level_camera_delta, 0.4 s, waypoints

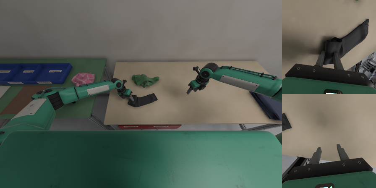R 382 586 396, -1 100 0, 94 0 35, 54. L -89 722 401, 43 89 -16, 83 -46 -30, 29. Base. Head 0 57. Camera 1546, 0 84 54, 100 0 0

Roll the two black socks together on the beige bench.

R500500500 L503501499495500485493 B500500500 E500500
